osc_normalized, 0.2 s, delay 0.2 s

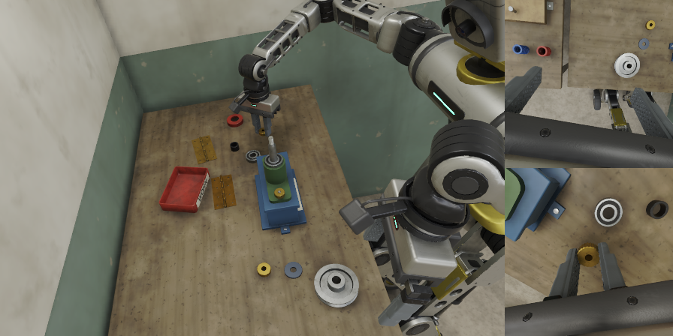R 423 -347 891, 0 4 -100, 72 -69 -2, 24. L 388 310 1168, 27 -7 -96, -26 -97 0, 110. Base. Camera 543 540 1648, -5 -70 -71, -97 21 -14

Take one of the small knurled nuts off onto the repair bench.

[-0.005, -0.149, -0.203, 0.000, 0.000, 0.000, 1.00, 0.000, 0.000, 0.000, 0.000, 0.000, 0.000, -1.00, 0.000, 0.000, 0.000]
